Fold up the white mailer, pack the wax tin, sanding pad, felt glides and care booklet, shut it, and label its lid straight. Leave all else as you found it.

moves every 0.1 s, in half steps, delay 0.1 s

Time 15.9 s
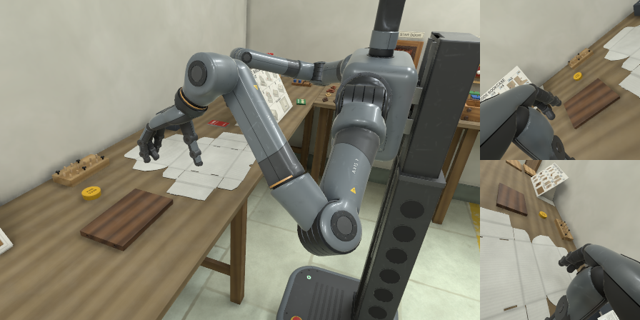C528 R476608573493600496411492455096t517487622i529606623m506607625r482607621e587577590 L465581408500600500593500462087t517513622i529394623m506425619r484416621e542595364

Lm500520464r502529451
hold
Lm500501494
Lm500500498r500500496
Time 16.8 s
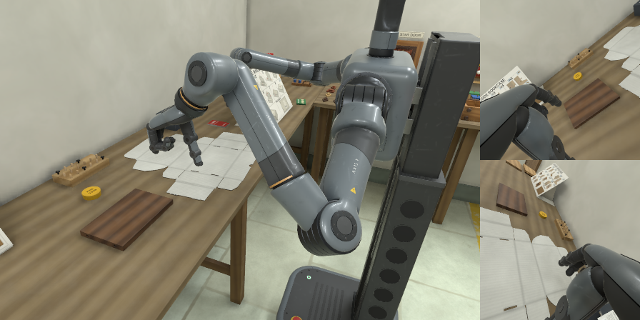C528 R476608573493600496411492455093t517487622i529606623m506588624r483595622e587577590 L465581408500600500593500462071t517513622i529395624m506456575r487460567e542595364

Rm500480464r502470454
hold
Rm500499494
Rm500500498r500500495
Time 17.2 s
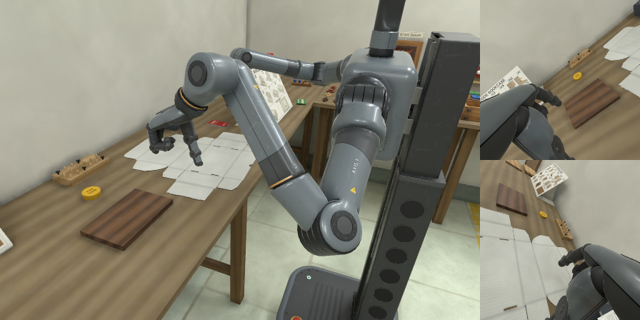C528 R476608573493600496411492455071t517487622i529605624m506544577r487540573e587577590 L465581408500600500593500462071t517513622i529395624m506456575r487460567e542595364

R496506502t500505502i499490502r500501495 L496512520500506500500t500495502i499510502
R492520510t500511502i499484500 L485534554502518502500t500489502i498516500
R488530516i499485498 L477550578502526504500i499515498
R488532516t500511500i499488492 L473554586502530504500t500489500i499512492
